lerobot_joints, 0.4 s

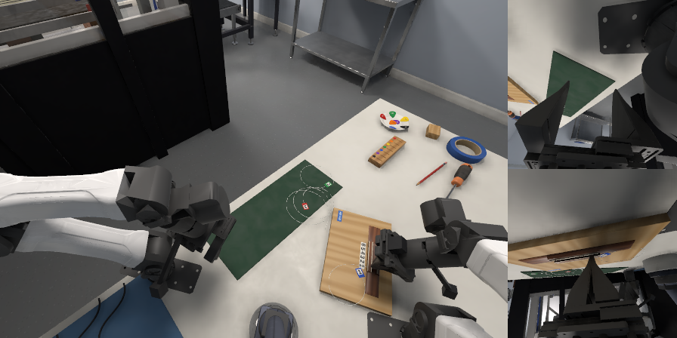R joints 7 -36 152 54 53 -75, 191 -215 29, 6 61 -79, -100 9 -1, 0. L joints 69 -47 142 69 104 49, 110 194 79, 32 -16 -93, 30 95 -6, 75. Camera -85 20 642, 63 16 -76, 25 -97 0
{"right_j1.pos": 7.1, "right_j2.pos": -36.0, "right_j3.pos": 152.4, "right_j4.pos": 53.7, "right_j5.pos": 53.3, "right_j6.pos": -74.9, "right_grip.pos": 0, "left_j1.pos": 68.5, "left_j2.pos": -47.1, "left_j3.pos": 141.7, "left_j4.pos": 69.3, "left_j5.pos": 103.7, "left_j6.pos": 49.5, "left_grip.pos": 100}

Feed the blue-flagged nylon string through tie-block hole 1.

{"right_j1.pos": 5.0, "right_j2.pos": -36.5, "right_j3.pos": 151.9, "right_j4.pos": 56.0, "right_j5.pos": 52.1, "right_j6.pos": -77.0, "right_grip.pos": 0, "left_j1.pos": 68.5, "left_j2.pos": -47.1, "left_j3.pos": 141.7, "left_j4.pos": 69.3, "left_j5.pos": 103.7, "left_j6.pos": 49.5, "left_grip.pos": 100}
